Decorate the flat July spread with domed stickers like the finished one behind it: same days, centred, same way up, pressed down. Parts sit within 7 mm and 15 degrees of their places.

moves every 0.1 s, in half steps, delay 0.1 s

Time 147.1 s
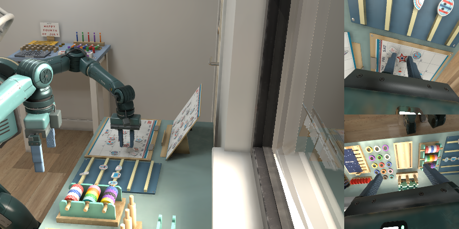C525 R418632467500600500496500600110e380606408 L454697604500600500400500510030e398623651

L460506608
L462506609
L461508606
L461510606
L461510606
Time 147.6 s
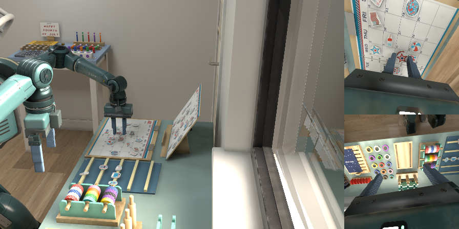C525 R418632467500600500496500600110e380606408 L443698633500600499400500510030e377625664

L463510607
L463512607
L464514606
L469512588
L477508565
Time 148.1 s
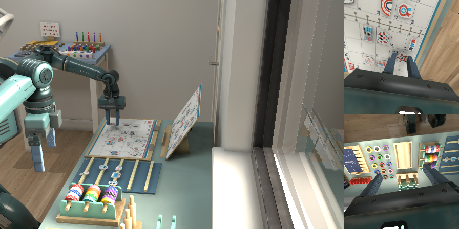C525 R418632467500600500496500600110e380606408 L433701661500600499400500509030e360628669

L488504534
hold
L500500500
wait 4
L501500498
hold
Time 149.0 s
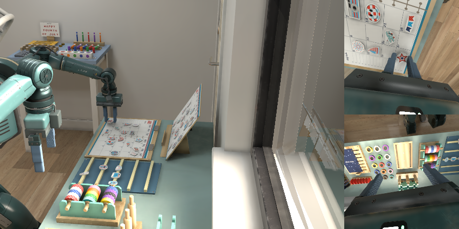C525 R418632467500600500496500600110e380606408 L430702670500600500400500509030e357628669

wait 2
L500510500
L499518502
L499518502
L500512500500500500510
L500506500500500500505
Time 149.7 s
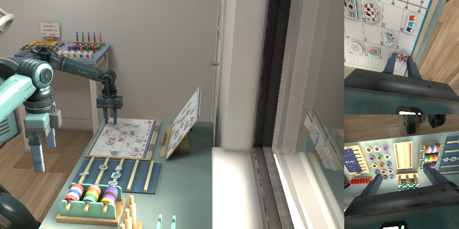C525 R418632467500600500496500600110e380606408 L430705670500600500400500509030e358628669

L500500500
L499490502
L500482500500500500477
L500486500
hold
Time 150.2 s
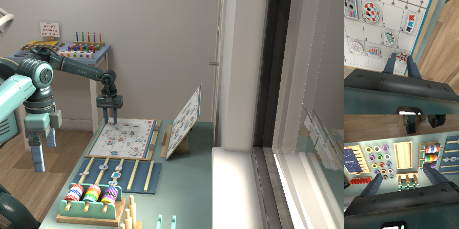C525 R418632467500600500496500600110e380606408 L430704670500600500400500510026e357628669

hold
hold
L500508500
L500516500
L500522500
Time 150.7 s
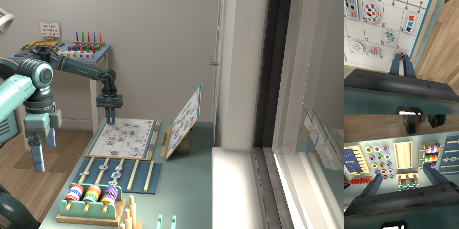C525 R418632467500600500496500600110e380606408 L430704670500600500400500510012e357628669

L500520500
L500522500
L498520499
L498502499
L500484496499502502536
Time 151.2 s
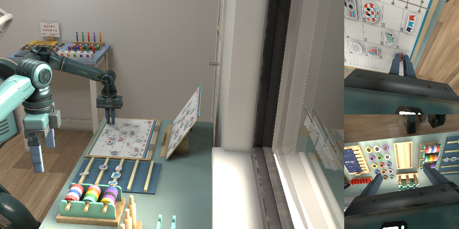C525 R418632467500600500496500600110e380606408 L430705670500600500400500509012e358628669

L504478477500508500500
L507480451500514500500
L513484424500518500500e516490500
L517484404500520500500e527488497
Re498500499 L518486395500520500500e536488493
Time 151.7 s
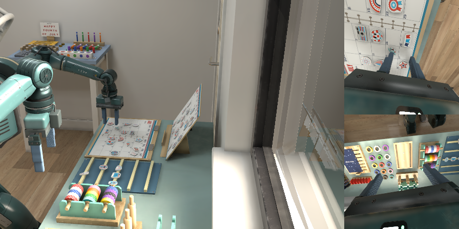C525 R419632467500600500496500600110e380606408 L432700658500600500402500520047e359628669

L516488394500520500500
L519486396500518500500
L517488397500518500500
L517492397498520499500
L518494395498520499500e565486474
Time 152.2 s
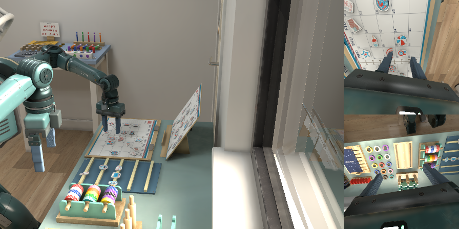C525 R418632467500600500496500600110e380606408 L437697630500600501407500537048e371625666

L518494395499518502500
L518494395499518502500
L517498397500520500500
L517502397498520499500
L517504397498520499500
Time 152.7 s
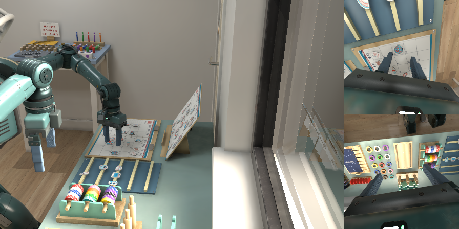C525 R418632467500600500496500600110e380606408 L441696602500600501416500554048e390623657

L518504398500518500500
L519504396500518500500e568494432
L518506395498520499500
L517508397498520499500
L517508400500520500500
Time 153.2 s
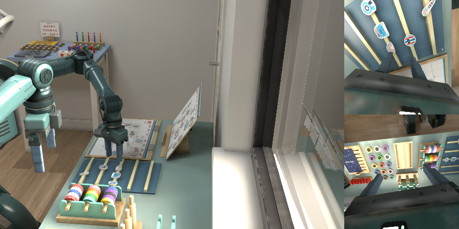C525 R418632467500600500496500600110e380607409 L446697574500600500426500568048e409623639

L515508417500520500500
L510506437500518500500
L505504466498510499500
L502502488498504499500
hold
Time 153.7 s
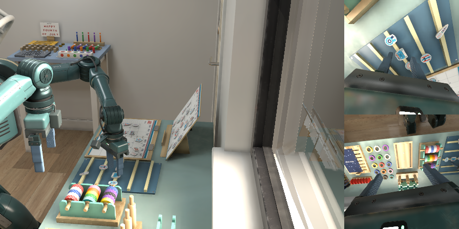C525 R418632467500600500496500600110e380607409 L449699557500600500436500577048e418625624

hold
hold
hold
L499500502
hold
L501500503
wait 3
L500512500
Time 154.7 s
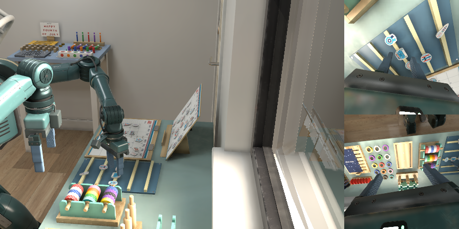C525 R418632467500600500496500600110e380607409 L449699558500600500436500577048e418625624

L498524499
L498524499
L500514500
hold
hold
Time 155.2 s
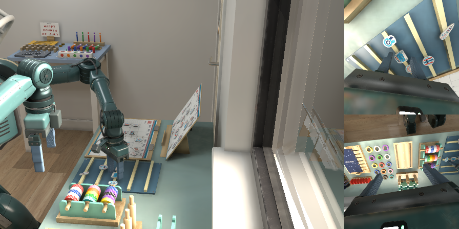C525 R418632467500600500496500600110e380607409 L449703558500600500436500577048e419627623

L500500500500500500486
hold
hold
hold
L498498499
L498488499500500500495
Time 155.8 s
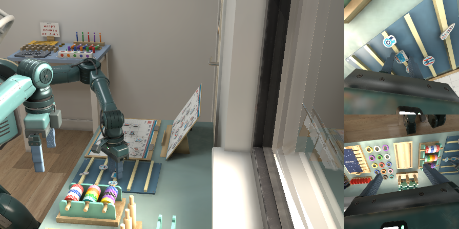C525 R418632467500600500496500600110e380607409 L449703558500600500436500577036e419627623

L500478504
L502478524
L504484546
L506486572
L507486589
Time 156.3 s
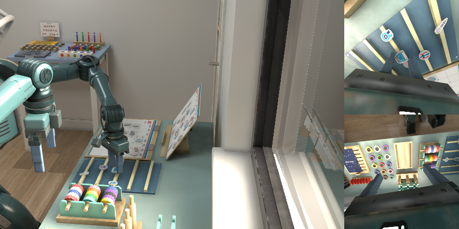C525 R418632467500600500496500600110e380607409 L449699562500600500436500577036e416625628

L509488599
L508494601502500501500
L509502599
L509510599e454498550
L509518599
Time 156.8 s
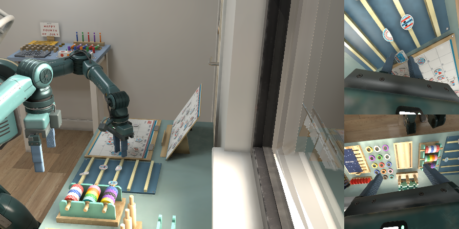C525 R418632467500600500496500600110e380607408 L451697588500600500436500577036e405625644

L509520594
L505520581
L505516560
L505510532
L501504510
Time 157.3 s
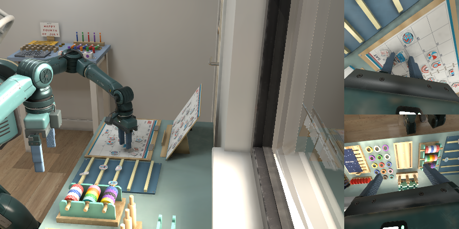C525 R418632467500600500496500600110e380607409 L453701610500600500436500577036e395626654

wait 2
L500500500
hold
L500506500
L498514499
L498518499
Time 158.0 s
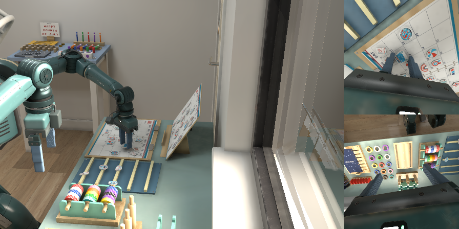C525 R418632467500600500496500600110e380607409 L453702612500600500436500577036e394627654

L498516499
L500508500500500500510
L500504500500500500505
hold
hold
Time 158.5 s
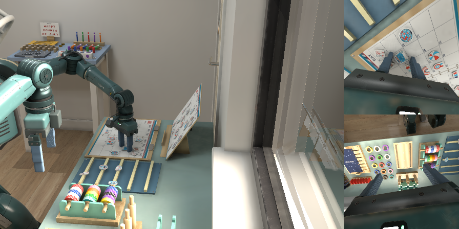C525 R418632467500600500496500600110e380607409 L453705612500600500436500577046e395628654

L500494500
L500486500
L500484500500500500477
L500490500
hold
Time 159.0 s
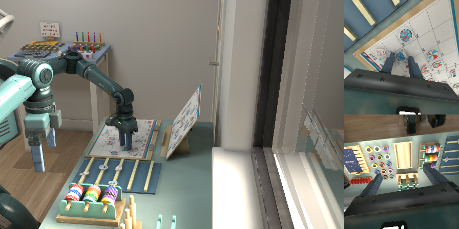C525 R418632467500600500496500600110e380607409 L453703611500600500436500577032e394627654

hold
hold
hold
L500506500
L500514500
L500518500
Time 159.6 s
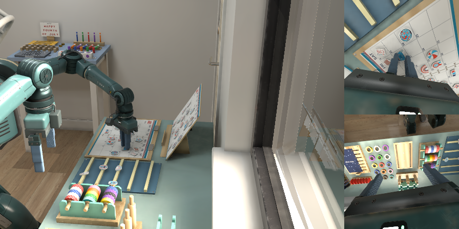C525 R418632467500600500496500600110e380607409 L453704611500600500436500577018e394627654

L500520500
L500522500
hold
L500512500
L500492500
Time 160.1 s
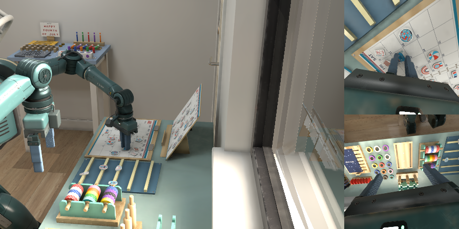C525 R418632467500600500496500600110e380607409 L453705611500600500436500577018e395628654

L497476489500502500523
L488468468500504500500e505482496
L477472443500506500500e513478489
L468474422500508500500
L462476412500508500500
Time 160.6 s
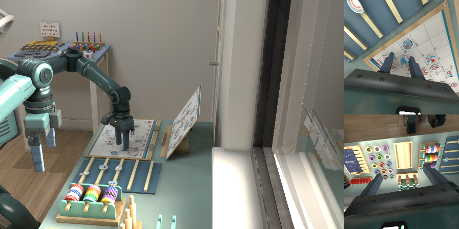C525 R418632467500600500496500600110e380607409 L449699603500600500439500579041e396625653

L461484410500506500500
L462496408500506500500
L461506407498506499500
L465512416497508501500
L471514433499508502500
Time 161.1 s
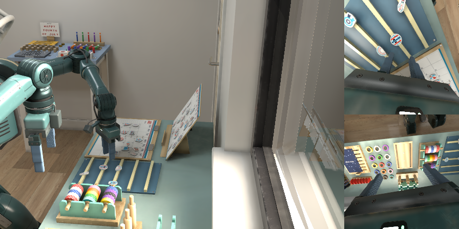C525 R418632467500600500496500600110e380607409 L439697579501600500444500583041e405624645

L483510456
L493504480
hold
hold
hold
L500514500e502498497
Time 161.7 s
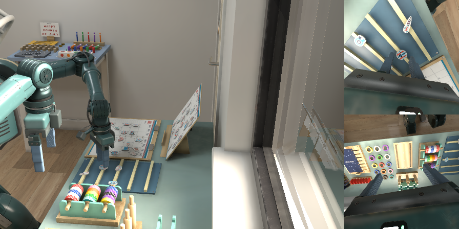C525 R418632467500600500496500600110e380607409 L436699571500600500446500584041e410625638

L499526502
L500522500
L500512500
L500506500
hold
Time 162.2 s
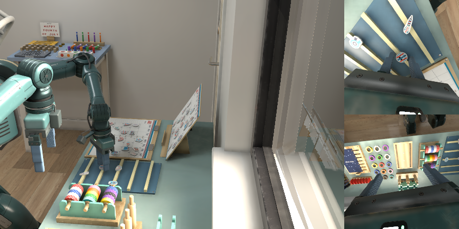C525 R418632467500600500496500600110e381607409 L436703571500600500446500584041e410626638

hold
L500500500500502500485
hold
hold
hold
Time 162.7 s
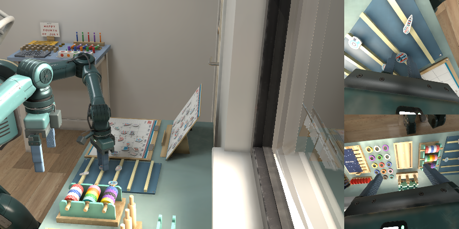C525 R418632467500600500496500600110e381607409 L436703571500600500447500585030e410626638

L500498500
L500488500500500500496
L500478504
L499476522
L496482544
L493486570
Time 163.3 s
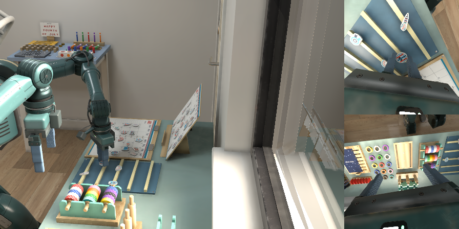C525 R418632467500600500496500600110e381607409 L436699574500600500447500585030e409625640

L491490589
L491502598
L493516595
L494524579e444504542
L495522559
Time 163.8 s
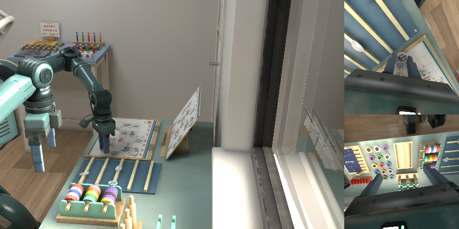C525 R418632467500600500496500600110e380607409 L434700597500600500447500585030e393625655

L499514531
L499506511
hold
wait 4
L501500498
hold
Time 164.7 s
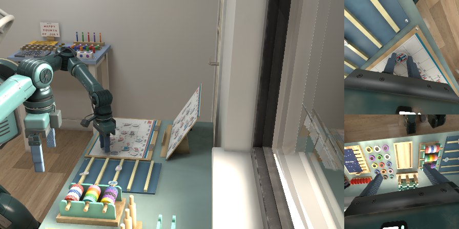C525 R418632467500600500496500600110e380607408 L433702603500600500447500585030e387626659

hold
hold
L497510501
L497518501
L498518499
L501512498498500499510
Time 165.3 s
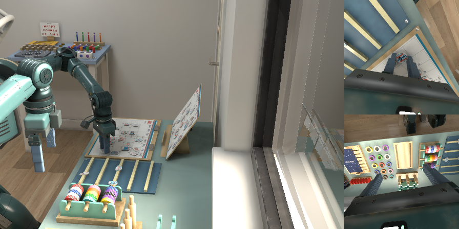C525 R418632467500600500496500600110e380607408 L433704603500600500447500585030e388626658

L500506500498500499505
L499500502500500500500
L500490500
L500484500
L500488500
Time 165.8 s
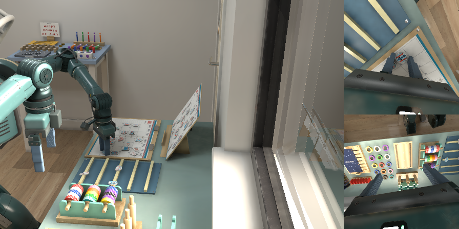C525 R418632467500600500496500600110e380607408 L433705603500600500447500585035e388627658

hold
hold
L500498500500500500477
hold
L500500500
hold
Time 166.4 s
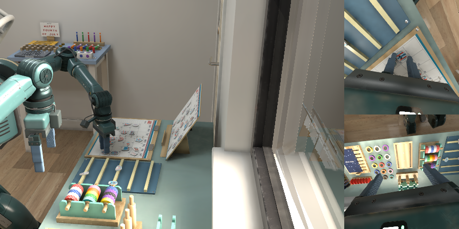C525 R418632467500600500496500600110e380607408 L433703603500600500447500585025e387626659

hold
hold
L500502500
L500508500
L500516500
L500520500
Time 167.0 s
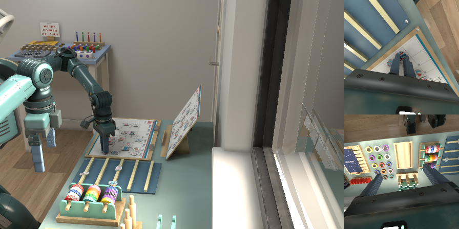C525 R418632467500600500496500600110e380607408 L433704603500600500447500585012e387627659

L500520500
L500522500
L500520500
L500502500
L499482497500500500514
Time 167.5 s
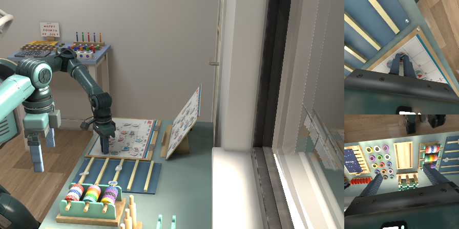C525 R418632467500600500496500600110e380607408 L433705603500600500447500585011e388627658

L494472478
L487470454
L481472427e541482472
L475472410
L471480404
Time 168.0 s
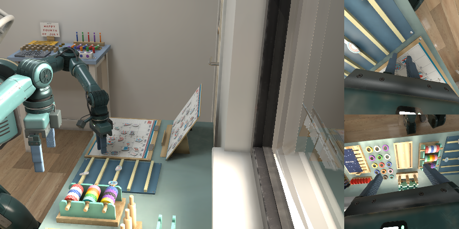C525 R418632467500600500496500600110e380607408 L431699594501600500447500585025e392625655

L472488402
L471502401
L471510404e563500428
L476514420
L483512440
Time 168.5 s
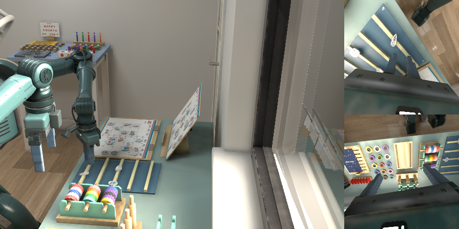C525 R418632467500600500496500600110e380607409 L423697568500600500447500585025e409624639

L491508467
hold
hold
hold
hold
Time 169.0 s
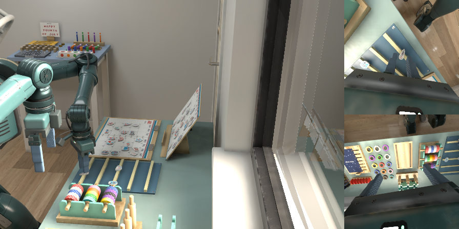C525 R418632467500600500496500600110e380607408 L421699560500600500447500585025e414625632

L500514500
L498526499
L498524499
L500512500
L500506500
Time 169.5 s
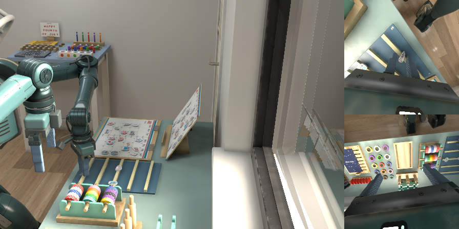C525 R418632467500600500496500600110e380607408 L421702559500600500447500585025e414627631

hold
hold
L500498500500500500485
hold
hold
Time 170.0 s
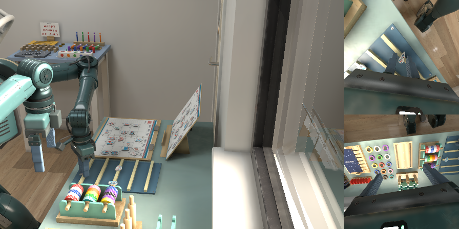C525 R418632467500600500496500600110e380607408 L421703559500600500447500585021e415627631

hold
hold
L500490500
L500478504500500500497
L502478522
L504484546
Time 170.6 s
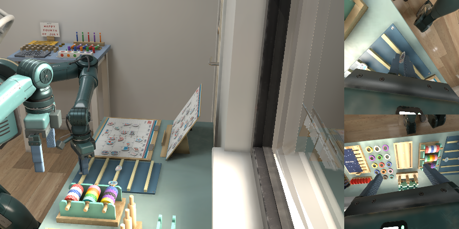C525 R418632467500600500496500600110e380607408 L421701560500600500447500585013e414626632

L506486572
L506486591
L509488599
L508494601
L507502598e423496560
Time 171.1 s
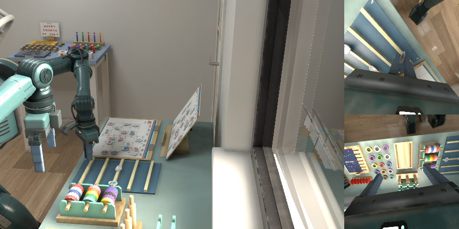C525 R418632467500600500496500600110e380607408 L422697579500600500447500585013e400624649

L507510598
L509516599
L508522596
L508522580
L505518560
